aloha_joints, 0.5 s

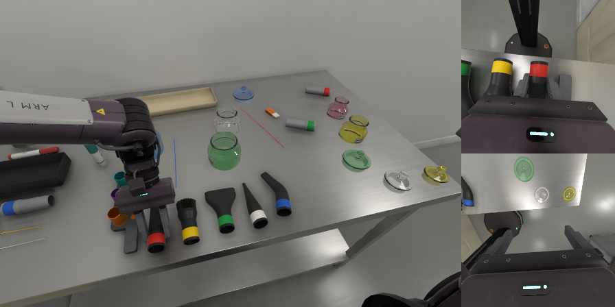R joints 160 -3 106 105 51 63 154, 302 -532 1127, 0 0 -100, 0 -100 0, 110. L joints 118 16 -132 99 -62 56 -16, 363 97 885, -58 0 -82, -1 100 0, 35. Torso joints 653. Base. Camera 133 -20 1364, 66 -16 -73, -24 -97 0
[2.057, 0.274, -2.305, 1.725, -1.089, 0.975, -0.271, 0.32, 2.787, -0.051, 1.843, 1.828, 0.887, 1.104, 2.693, 1.00, 0.653, 0.000, 0.000, 0.000]

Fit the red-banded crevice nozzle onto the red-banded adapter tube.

[2.248, 0.280, -2.268, 1.750, -1.211, 1.152, -0.335, 0.00, 2.787, -0.050, 1.843, 1.828, 0.887, 1.104, 2.693, 1.00, 0.653, 0.000, 0.000, 0.000]
